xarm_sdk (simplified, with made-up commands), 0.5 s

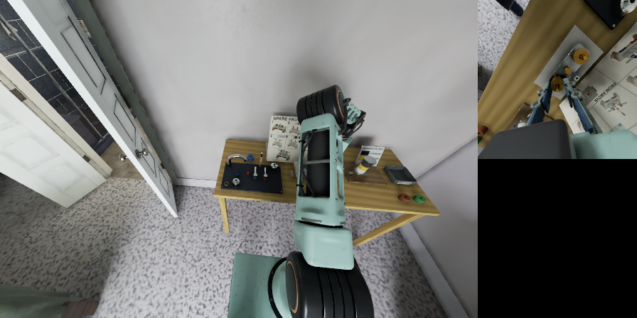R 582 -244 104, 0 0 -100, 60 80 0, 31. Base. Camera -2 143 739, 66 7 -75, 10 -99 0
arm.set_servo_cartesian([582.4, -243.8, 104.3, -180.0, 0.1, 143.0])
arm.set_gripper_position(191)
base.move(0.0, 0.0, 0.0)

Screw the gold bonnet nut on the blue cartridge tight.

arm.set_servo_cartesian([582.6, -243.5, 102.9, -180.1, -0.1, 145.6])
arm.set_gripper_position(259)
